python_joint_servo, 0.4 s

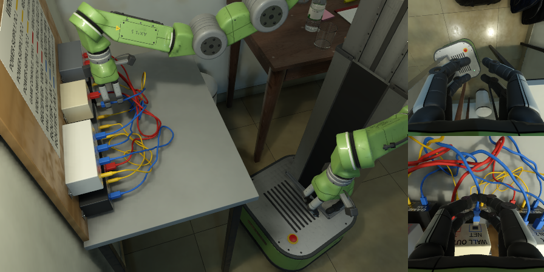R joints 19 39 15 58 123 148 21, 615 -369 151, 1 5 -100, 17 98 6, 0, tips 19 -2 145, 18 8 145, -18 13 145, -18 -11 144. L joints 1 -58 57 106 132 132 -70, 279 197 51, 0 0 -100, 94 -35 0, 20, tips 18 18 147, 18 -18 147, -18 -18 147, -18 18 147. Torso joints 711. Base. Camera 759 363 841, -34 -53 -78, -84 54 0
right.servo_j([0.334, 0.687, 0.264, 1.019, 2.145, 2.592, 0.375])
right.gripper.move(0.000)
right.move_thumb(0.019, -0.002, 0.145)
right.move_index(0.018, 0.008, 0.145)
right.move_middle(-0.018, 0.013, 0.145)
right.move_ring(-0.018, -0.011, 0.144)
left.servo_j([0.009, -1.008, 0.992, 1.849, 2.301, 2.307, -1.215])
left.gripper.move(0.020)
left.move_thumb(0.018, 0.018, 0.147)
left.move_index(0.018, -0.018, 0.147)
left.move_middle(-0.018, -0.018, 0.147)
left.move_ring(-0.018, 0.018, 0.147)
torso.move(0.711)
base.move(0.000, 0.000, 0.000)

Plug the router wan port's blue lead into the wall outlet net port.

right.servo_j([0.334, 0.707, 0.230, 1.020, 2.190, 2.535, 0.412])
right.move_thumb(0.019, 0.037, 0.110)
right.move_index(0.018, -0.044, 0.093)
right.move_middle(-0.018, -0.040, 0.097)
right.move_ring(-0.018, 0.039, 0.099)
left.servo_j([0.008, -1.008, 0.992, 1.847, 2.301, 2.308, -1.215])
left.move_thumb(0.018, 0.017, 0.147)
left.move_middle(-0.018, -0.017, 0.147)
